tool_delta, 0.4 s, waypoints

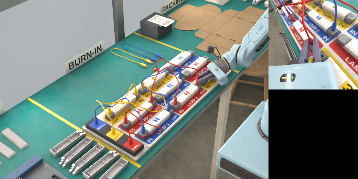R 222 894 1224, -89 33 -32, -34 0 94, 10. Base. Camera 1750, -2 61 79, 100 4 0

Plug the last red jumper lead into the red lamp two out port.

R485500505500500500495
